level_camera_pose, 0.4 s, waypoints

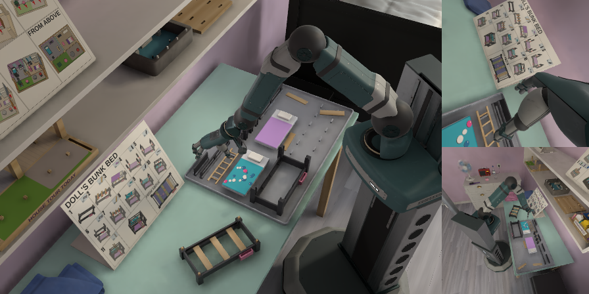R -42 1347 1150, 3 99 17, -100 2 4, 96, tips 15 -8 124, 21 102 125, 4 103 125. Base. Camera 1508, -1 75 66, 100 1 0
R490837537503599517400502504096t500500500i500500500m500500500 B500500500

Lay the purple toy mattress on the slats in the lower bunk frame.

B383494559
